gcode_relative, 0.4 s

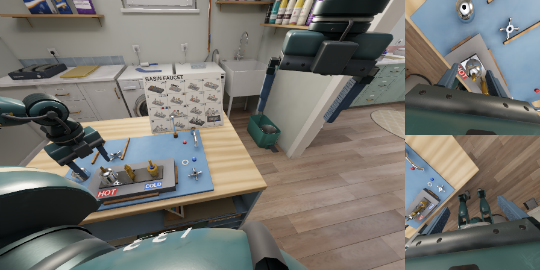R 388 -66 358, 0 0 -100, 0 -100 0, 110. L 247 448 129, 0 0 -100, 97 -26 0, 63. Base. Camera 109 27 493, 71 25 -66, 33 -94 0

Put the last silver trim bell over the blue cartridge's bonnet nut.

T2 G91 G1 X-9.2 Y90.2 Z-20.4
